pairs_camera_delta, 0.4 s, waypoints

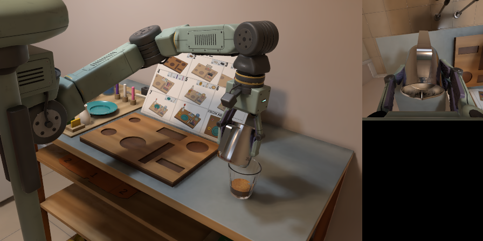R 138 53 789, -7 91 42, -73 -33 60, 73. Base. Camera 546, 6 -90 -43

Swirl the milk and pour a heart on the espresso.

position x=-23 y=+48 z=-8 rotation rx=-3.0 ry=-1.7 rz=+2.2 grip=-11
